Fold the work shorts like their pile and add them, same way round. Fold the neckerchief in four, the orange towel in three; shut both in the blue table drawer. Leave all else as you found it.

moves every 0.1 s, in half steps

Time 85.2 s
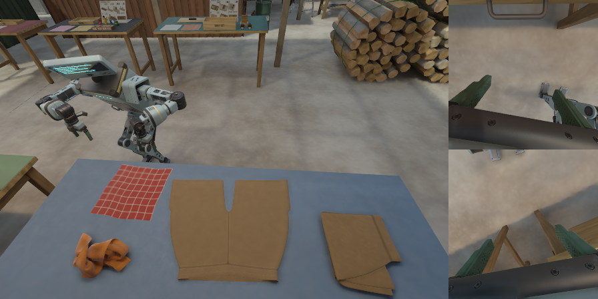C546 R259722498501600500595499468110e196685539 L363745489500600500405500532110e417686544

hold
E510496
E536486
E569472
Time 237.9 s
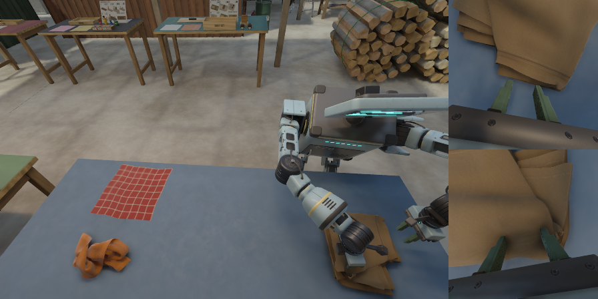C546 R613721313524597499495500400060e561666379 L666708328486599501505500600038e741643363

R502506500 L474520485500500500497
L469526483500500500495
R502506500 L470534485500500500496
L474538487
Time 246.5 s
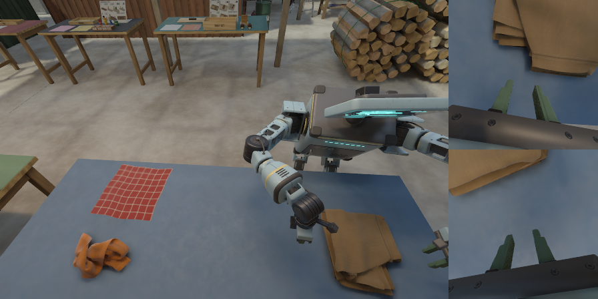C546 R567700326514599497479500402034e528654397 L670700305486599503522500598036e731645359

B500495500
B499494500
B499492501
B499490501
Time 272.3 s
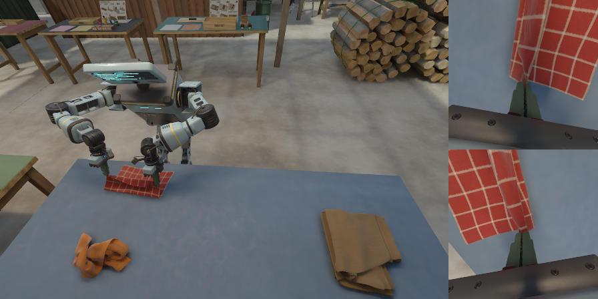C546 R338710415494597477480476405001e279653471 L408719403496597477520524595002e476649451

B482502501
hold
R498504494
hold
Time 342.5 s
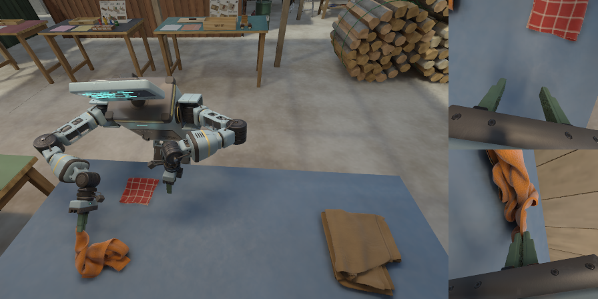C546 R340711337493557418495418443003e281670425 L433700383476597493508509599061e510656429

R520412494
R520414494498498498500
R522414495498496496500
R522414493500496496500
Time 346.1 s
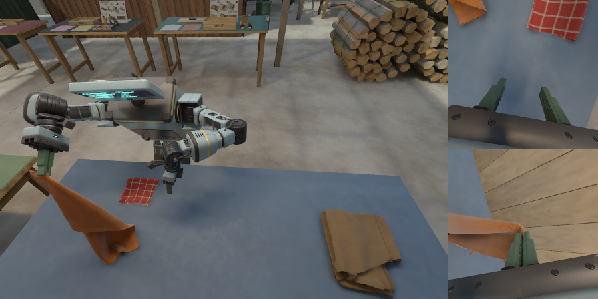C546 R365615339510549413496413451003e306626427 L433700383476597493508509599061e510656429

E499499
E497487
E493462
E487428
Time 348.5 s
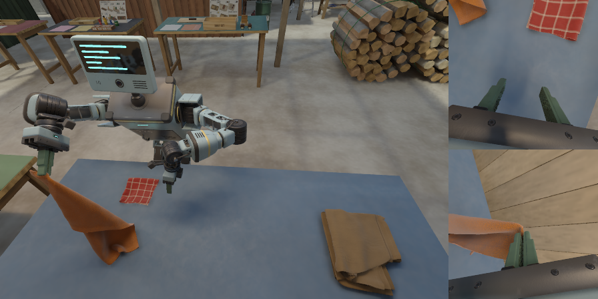C546 R365615339510549413496413451003e306626427 L433700383476597493508509599061e510656429

E500586
E500602
E500598
E500573
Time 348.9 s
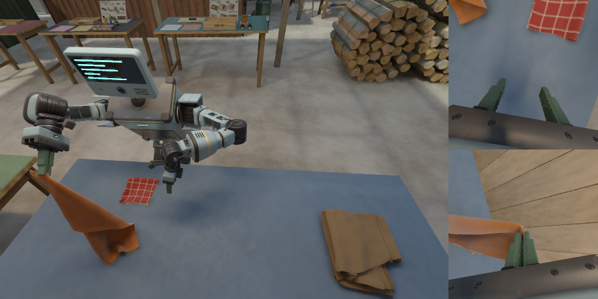C546 R365615339510549413496413451003e306626427 L433700383476597493508509599061e510656429

hold
hold
hold
hold
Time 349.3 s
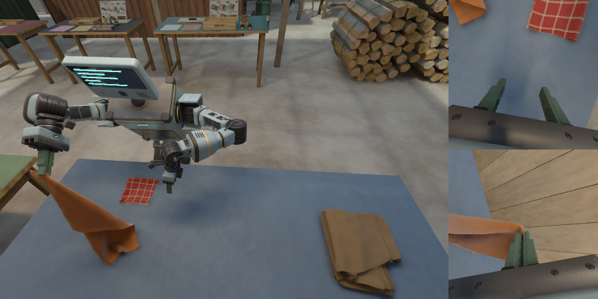C546 R365615339510549413496413451003e306626427 L433700383476597493508509599061e510656429

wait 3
B500501500
B500505500
B499509500
B498514500
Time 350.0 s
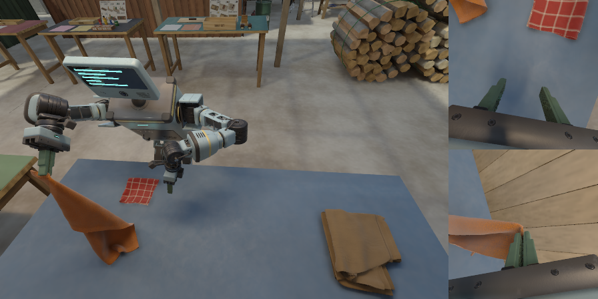C546 R366615339510549413496413451003e308626427 L435700383476597493508509599061e511656429

B498519500
B498524500
B497527500
B496530501
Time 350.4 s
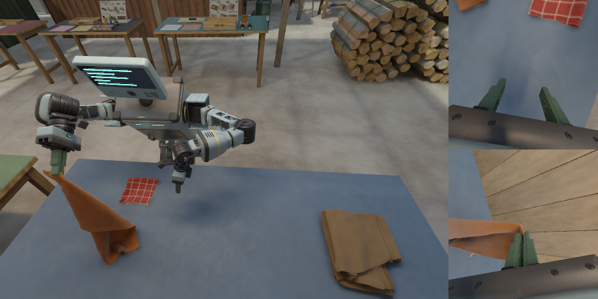C546 R376615339510549413496413450003e318626428 L445700383476597493508509599061e521656429

B496533501
B497535500
B497536500
R500500498 B496537500
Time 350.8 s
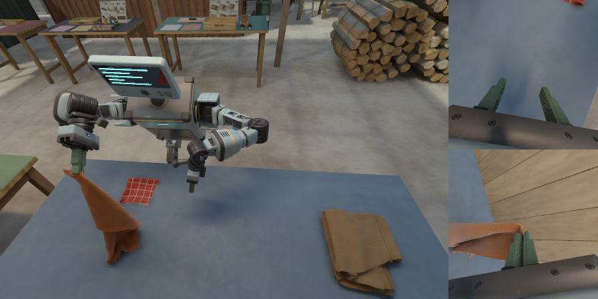C546 R390615340510549413496413451003e333626428 L458700384476597493508509599061e536656429

B496537500
B496536500
B496534501
B496532501
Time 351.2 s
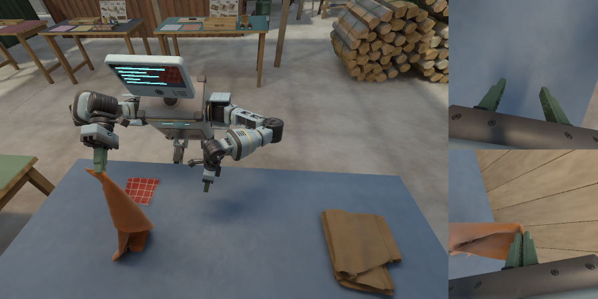C546 R406615340510549413496413451003e349626428 L474700384475597493508509599061e552656430

B497530500
B498527500
B498523500
B498519500
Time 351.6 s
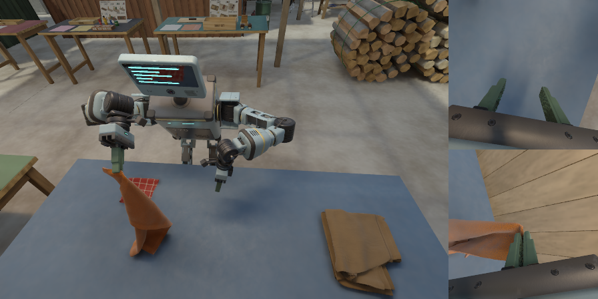C546 R420615340510549413497413450003e361626428 L489700384475597493508509599061e565656430

B498515500
B499510500
B499505500
B497502500
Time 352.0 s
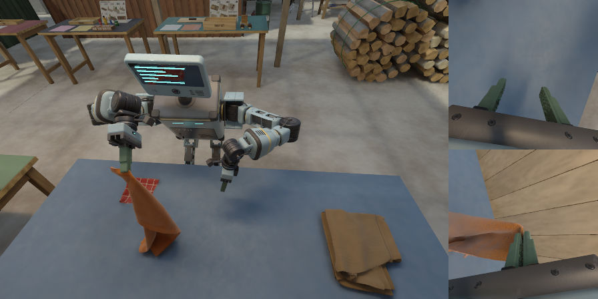C546 R425615340510549413497413451003e366626428 L493700385475597493508509599061e569656430

B490504500
B480509500
B469513500
L505498505500500502500 B459517501
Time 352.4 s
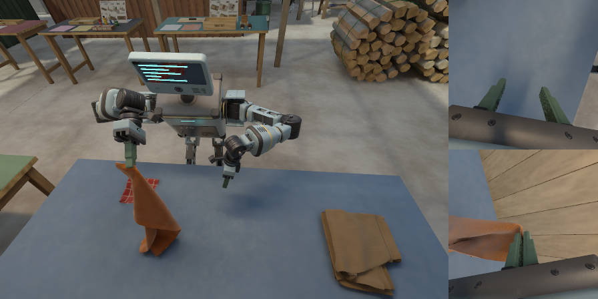C546 R427616345510549414496413450003e370626436 L496700390476597494508509599061e573656438

B452521501
B446523500
B442525500
B440526500
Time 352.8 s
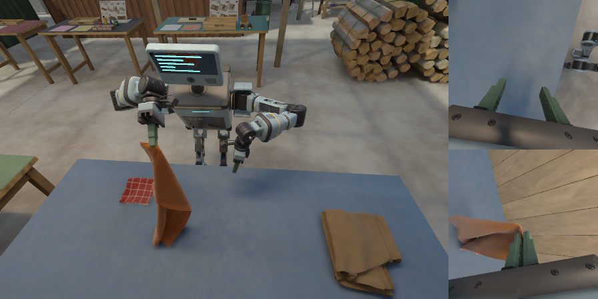C546 R440615370511549413497413450003e382626458 L509700414475597494508508599061e585656460

L500498502 B440526501
B441525501
B443524500
B448522500
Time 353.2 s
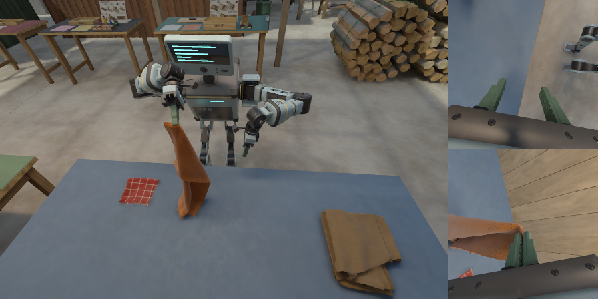C546 R454615395511549413497413451003e395626483 L522700440475597494507509599061e598656486

B455519500
B463515500
B472512500
B481508501
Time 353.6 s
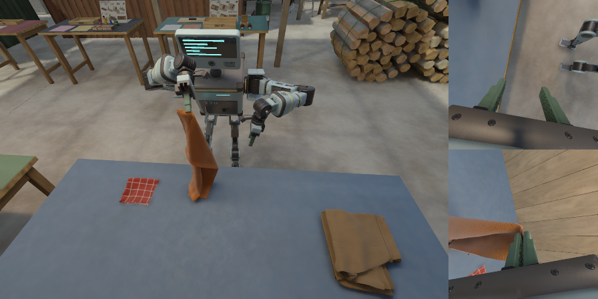C546 R463615412511549413497413451003e403626499 L531700456475597493507509599061e607656502

hold
hold
hold
hold
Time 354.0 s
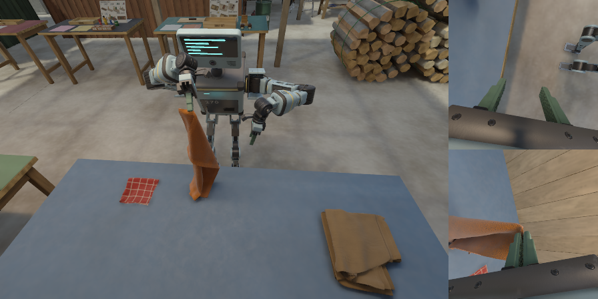C546 R463615413511549414497413450003e404626501 L531700458475597494507508599061e608656504

hold
hold
hold
hold
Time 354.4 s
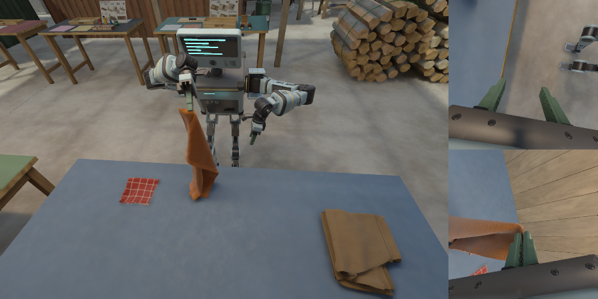C546 R464615413511549413497413451003e404626501 L532700458475597494507509599061e608656504

hold
hold
hold
hold
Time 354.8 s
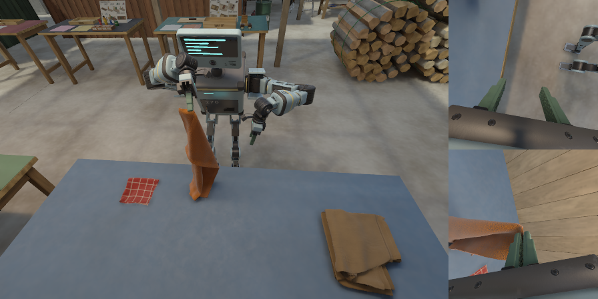C546 R464615413511549413497413451003e404626501 L532700458475597494507508599061e608656504

hold
hold
hold
hold
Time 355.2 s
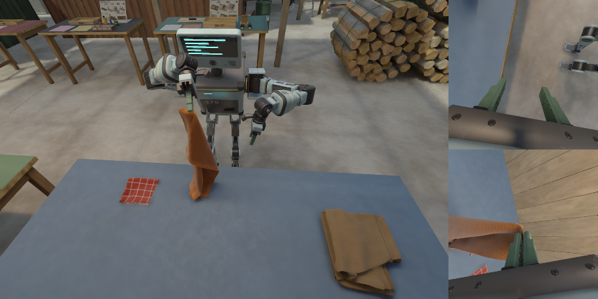C546 R464615413511549413497413450003e404626501 L532700458475597494507508599061e608656504

hold
hold
hold
hold
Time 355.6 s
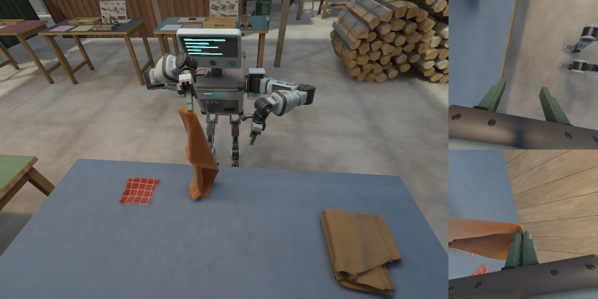C546 R464615413511549413497413450003e404626501 L532700458475597494507508599061e608656504

hold
hold
hold
hold
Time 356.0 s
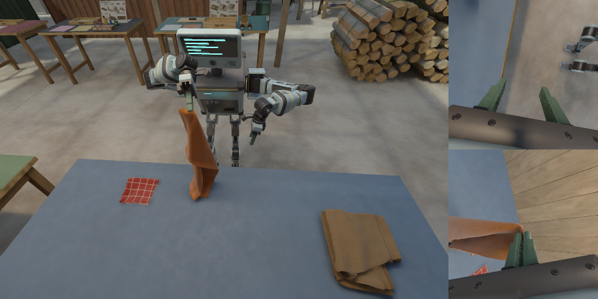C546 R464615413511549413497413450003e404626501 L532700458475597494507508599061e608656504

hold
hold
hold
hold
hold
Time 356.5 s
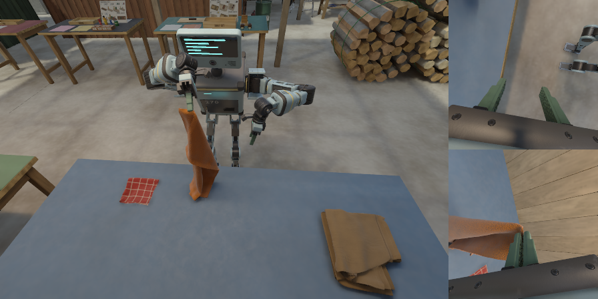C546 R464615413511549413497413450003e404626501 L532700458475597494507508599061e608656504

hold
hold
hold
R501500518504500499500 L502500500501502504500
R500502538508502501500 L502498500501504508500
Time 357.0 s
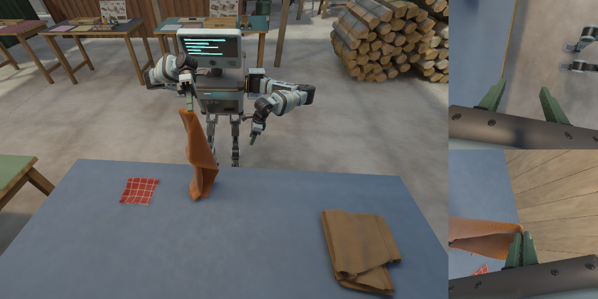C546 R464615415511550414497414449003e404626501 L532700458474596494508508599061e608657504

R501502561512502500500 L502496498502506512500
R501506575518502499500 L504496497502508516503
R500508581520502499500 L503496495503508518500
R500510583520502499500 L501494494503508518500
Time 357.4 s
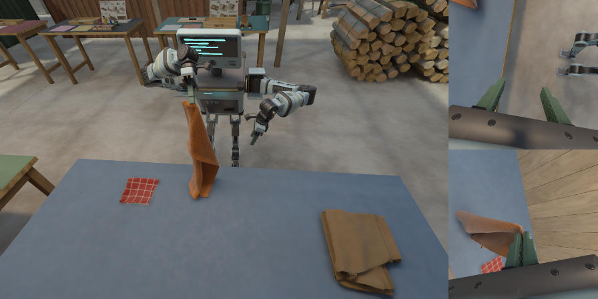C546 R464616430510560420496420440003e400623504 L533699457463593496512509599064e611659507

R500512583520502501500 L499494494503508518500
R500512581520502501500 L497494494503508518500
R502516583521492503500 L495492495505510519500
R500522581521484507500 L493492495507510519503
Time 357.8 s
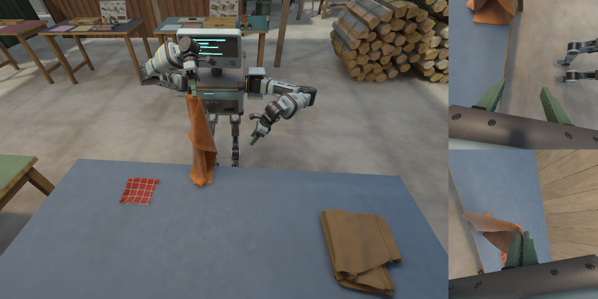C546 R464619448510571430498430429003e397621507 L532697456451587501517508598064e612662508

R498526579520480509500 L491492491507510519500
R500530579518478509500 L491492491507510519504
R499536575518476509500 L491490491509510521500
R500538571520476509500 L491490491509512521500
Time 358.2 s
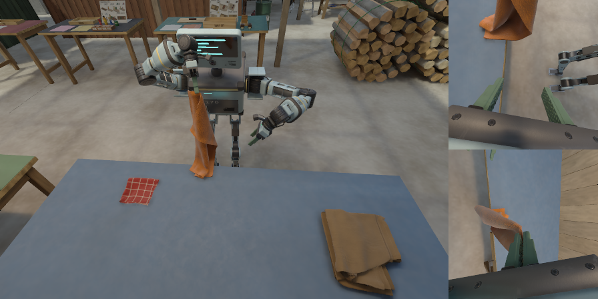C546 R464626465515580442515440421003e391622508 L531695454438578509523506597069e611665507

R500534555518474511500 L493490491509512521500
R500528538514470512500e490508500 L493490491509510519500e488504490
R500524526510466513500 L493492491506508513500
R501520518504466512500 L491492493505506509503
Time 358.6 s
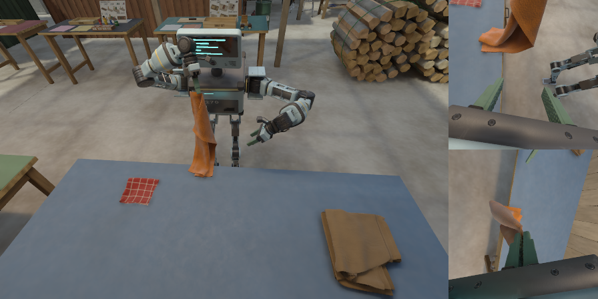C546 R464632475519587454537450422003e388625508 L529693452430569519530505595069e609666504

R500516514502466512500 L489492494505506509500
R502514512502464512500 L489492494505508509500
R502514512502464512500 L487492496505506509500
R500514510500466512500 L485492496507506509500
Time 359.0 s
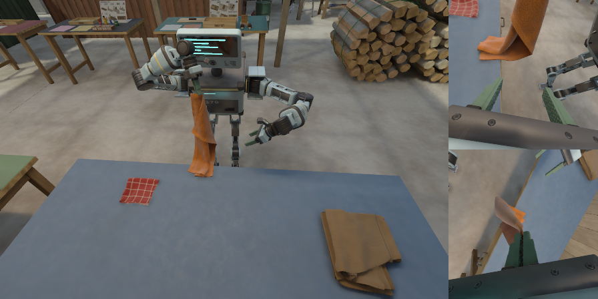C546 R464636477523589460561455434003e387628506 L527691450426563525534503594072e606668501

R500512510500466510500 L485492496507506509500
R499512508501466510500 L485494496505506509500
R501512508502464512500 L484494498505506509500
R501510508500464512500 L484494498505508509503
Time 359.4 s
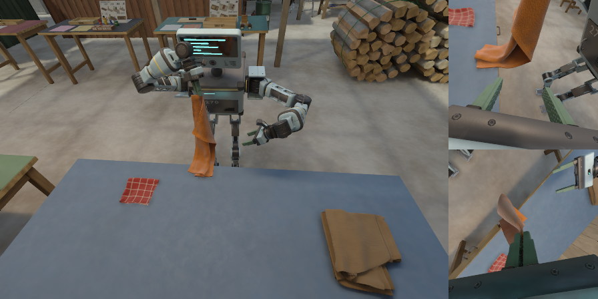C546 R464638479525591466577460450003e387632504 L524690450423557530538501593072e603669498

R501508506500466512500 L486494498505508509500
R499508506500466512500e503506495 L486494500505506509500
R501508504500466510500e498498502 L486496500505506509500
R498508502500466510500e495492507 L486496500505506509500
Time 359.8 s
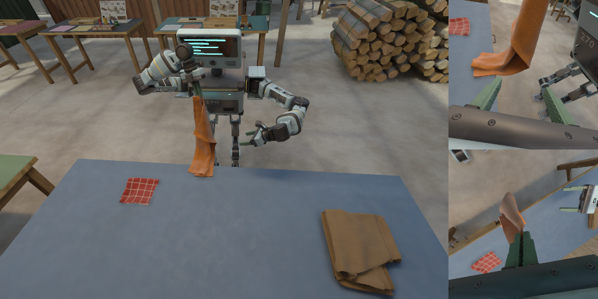C546 R464640481525593473592469476003e388633504 L520689449421549537543501590075e599671495

R498506502498466510500e495496505 L486496502505506507500
R500506502495464509500 L486498502505504505500
R502506502493464507500 L486500500505504505500
R500506500493466507500 L488500500503504506500
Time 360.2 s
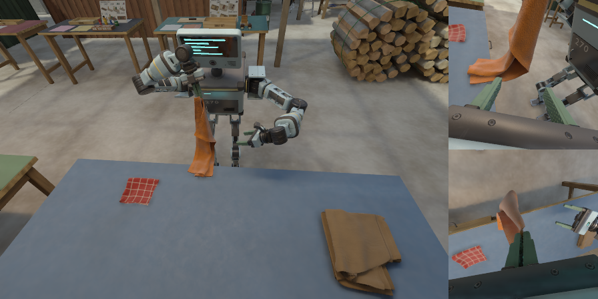C546 R464642481525594476597475502003e387633503 L517688449420543542546500589075e597673493

R500506500493466509500e496498503 L486498500503504506500
R500504500493464509500e493490509 L486498502505504505503
R500504500493464507500 L486498502505504505500
R500504500493466507500 L486500502503504506500e484520490
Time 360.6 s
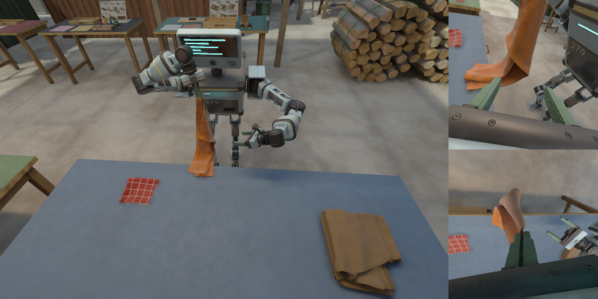C546 R464643481526594478594481529003e387633504 L514688450420539545549499587078e594674491

R500504500493466507500 L484500500503504508500e485524492
R500504500493466507500 L484500502503504508500e485520492
R500504500493464509500 L484498504503504506500e484514490
R500504502491464509500e500496502 L486500504503504506500
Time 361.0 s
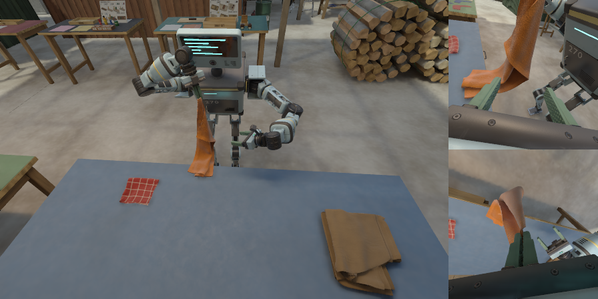C546 R464644481525594479584489554003e387635502 L511688450420534549552500586078e591679489

R500504500493466507500 L486502502505504505500
R500500500493466507500 L484500502505504505500
R500502498493464509500 L482502505503504506500e485518494
R500502500493466509500 L484502504503504506500e483524494
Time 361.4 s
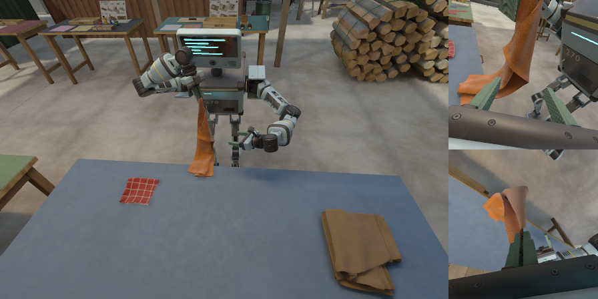C546 R464644481525595480569496572003e388636502 L508688450420530552554499584078e588681488

R500500500495472505500 L488502504503504506500e485522496
R500500500497480505500 L492500503e490516498
R500500500498490502500 L496502503500502502500
R500500500 L498500500
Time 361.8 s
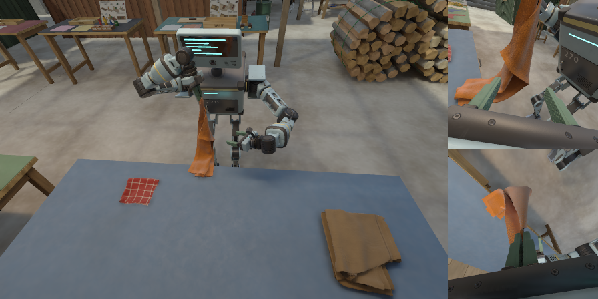C546 R464645481525595482554502584003e389636501 L506688451420526554556500583078e585685488

hold
hold
hold
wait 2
E500504
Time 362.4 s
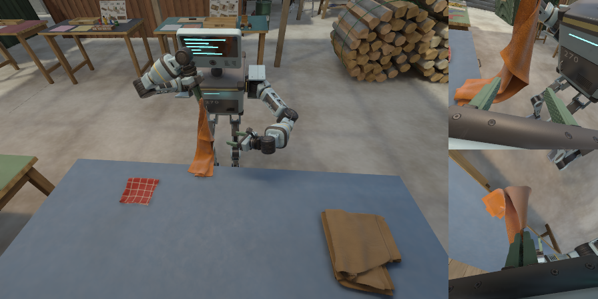C546 R464645481525595482555502584003e388637501 L506688451420526554556500583078e585685487

E500522
E500550
E500575
E500584
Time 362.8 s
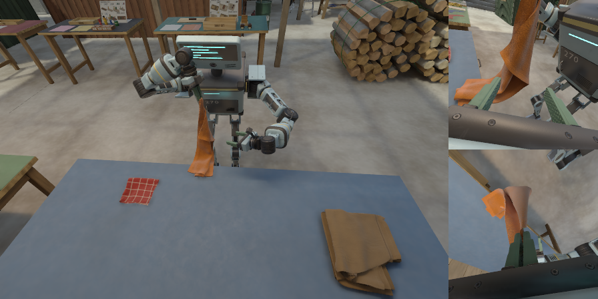C546 R464645481525595482555502584003e388637501 L506688451420526554556500583078e585685487

E500569
hold
hold
hold
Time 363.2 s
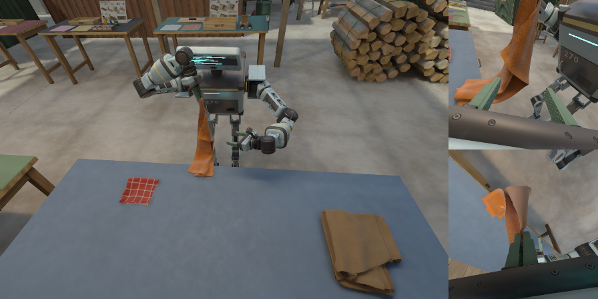C546 R464645481525595482555502584003e388637501 L506688451420526554556500583078e585685487

hold
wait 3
R500496500 L500496500
R500486502498500500500e509498493 L500486500e486518502
R500472502e514494488 L498470500e474522502
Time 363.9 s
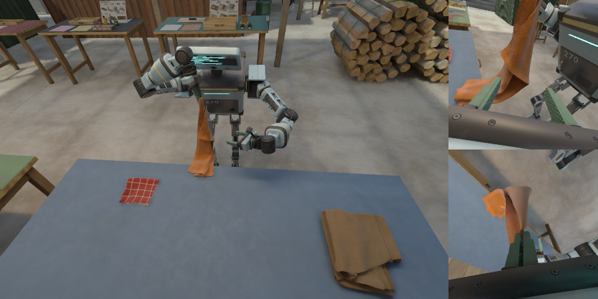C546 R464643481525595481555502584003e389636501 L506687451420526554556500583078e584686487

R500458502e519484489 L498458500498500500500e468510503
R500448502e519474493 L500446500e468496503
R500452502e514470498 L500450500e472484502
R500460502e510470499 L500458500e478478503
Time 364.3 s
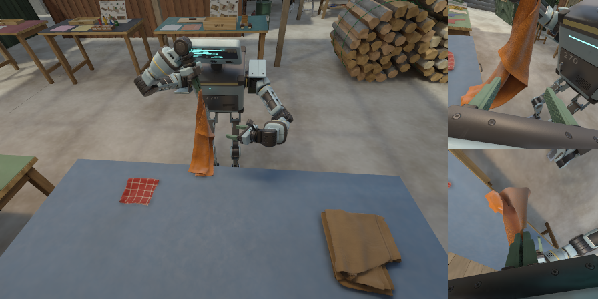C546 R464633482525595481555503584003e393631499 L506676451420526554556501583078e577686488

R500460500498500500500e508468501 L500460500e480476503
R500462500e507468503 L500462500e481474505
R502462502e507466503 L498462500498500500500e481470505
R500460502e505464505 L498460500e481466507
